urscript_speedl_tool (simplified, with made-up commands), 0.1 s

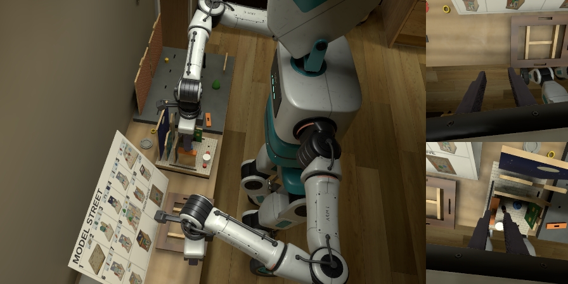R -19 1075 747, -1 100 0, 12 0 99, 26. L 10 1049 365, 0 100 0, 3 0 100, 45. Base. Camera 1207, 5 82 57, 100 -6 0

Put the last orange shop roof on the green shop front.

right: speedl(in_tool([-0.026, 0.093, -0.006, -0.02, -0.02, -0.68]), a=5)
right: rq_move(197)
left: speedl(in_tool([0.000, 0.000, 0.000, 0.00, 0.00, 0.00]), a=5)
left: rq_move(165)
set_base([0.000, 0.000, 0.00])
